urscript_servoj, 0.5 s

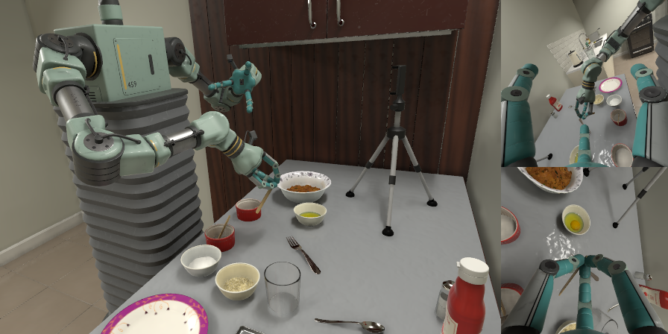R joints 54 28 -76 106 -161 66 -92, 534 11 193, 46 49 -74, 84 -51 18, 0, tips 0 -8 146, 5 4 146, -6 4 146. L joints 0 53 3 136 -78 54 -147, 357 150 440, 28 -96 -7, -96 -29 5, 142, tips 0 82 147, 71 -41 147, -71 -41 147. Torso joints 497. Camera 882 -775 555, -44 83 -34, 89 45 -6
servoj([0.9344, 0.4934, -1.3314, 1.8468, -2.8018, 1.1470, -1.6055]) # right
rq_move(255) # right
set_thumb([0.000, -0.008, 0.146]) # right
set_index([0.005, 0.004, 0.146]) # right
set_middle([-0.006, 0.004, 0.146]) # right
servoj([0.0009, 0.9186, 0.0566, 2.3664, -1.3596, 0.9506, -2.5600]) # left
rq_move(0) # left
set_thumb([0.000, 0.082, 0.147]) # left
set_index([0.071, -0.041, 0.147]) # left
set_middle([-0.071, -0.041, 0.147]) # left
set_torso([0.497])

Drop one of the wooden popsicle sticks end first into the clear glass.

servoj([0.7512, 0.6636, -1.0953, 1.7729, -2.8587, 0.8173, -1.4319]) # right
rq_move(254) # right
set_thumb([0.000, 0.005, 0.139]) # right
set_index([-0.008, -0.005, 0.136]) # right
set_middle([0.008, -0.005, 0.136]) # right
servoj([0.0006, 0.9179, 0.0562, 2.3652, -1.3592, 0.9513, -2.5618]) # left
